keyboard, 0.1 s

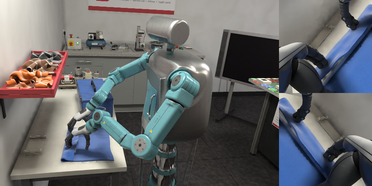R -295 734 1199, -8 100 -4, -90 -8 -42, 71, tips 15 4 124, 21 90 125, 4 90 124. L -267 734 1050, -9 100 1, 99 9 -5, 71, tips 15 -4 124, 21 -89 126, 4 -90 125. Base. Camera 768, 2 37 93, 100 -6 0

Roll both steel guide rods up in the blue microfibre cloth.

R> d4 w1 x2 L> d3 f1 w1 x2
